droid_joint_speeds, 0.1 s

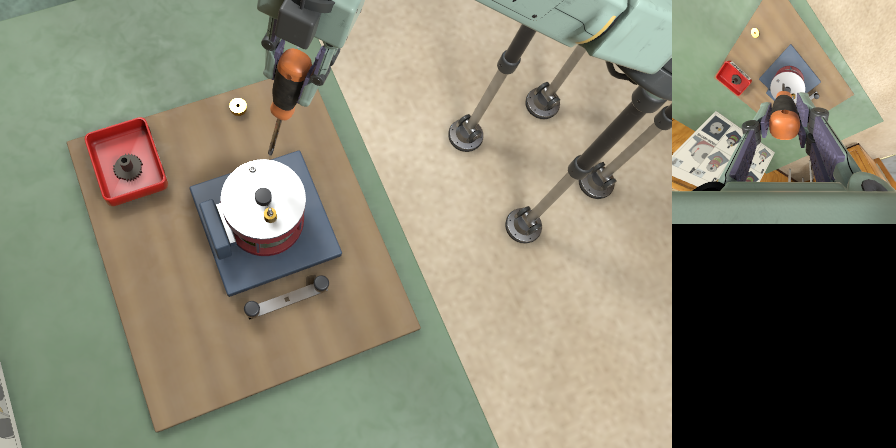R joints -50 121 71 75 -112 -106 -74, 762 45 1120, 16 0 -99, -62 78 -10, 31. Torso joints 590. Base. Camera 941 377 1752, -21 -25 -95, -88 48 7

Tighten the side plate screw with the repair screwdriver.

[0.55, -0.06, 0.40, -0.69, 0.01, -0.36, 0.00, 1.00, -0.004, 0.000, 0.000, 0.00]
